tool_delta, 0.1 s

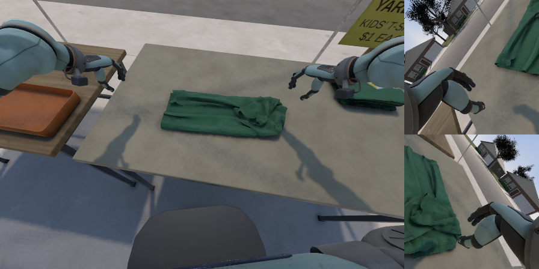R 315 340 355, -4 100 8, -46 -9 88, 37, tips 13 15 105, 18 64 105, 3 64 105. L -269 340 379, 3 100 8, -42 9 -90, 37, tips 13 -14 105, 17 -64 105, 3 -64 105. Base. Head -6 49. Camera 479, 2 87 49, 100 -2 0

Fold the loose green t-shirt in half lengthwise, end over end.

R530524508501500492500t500500500i500500500m500500500 L513500505500501511499t500500500i500500501 B500500500 E499500
